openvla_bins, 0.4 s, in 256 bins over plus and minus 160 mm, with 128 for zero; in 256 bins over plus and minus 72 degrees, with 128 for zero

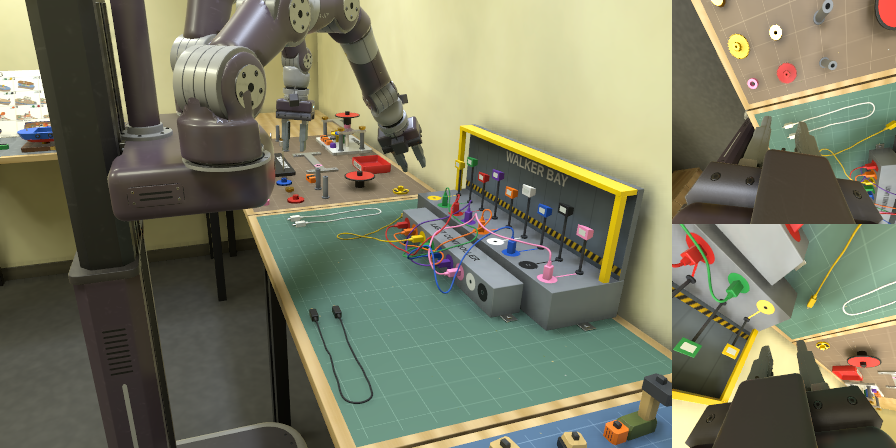R 192 -152 1332, 43 60 68, -90 21 38, 36. L -113 -212 1453, -6 94 33, 98 11 -14, 36. Base. Camera 531, -1 -92 -38

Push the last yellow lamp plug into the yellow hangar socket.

119 140 162 156 148 155 97 128 128 128 128 128 128 97 128 128 128
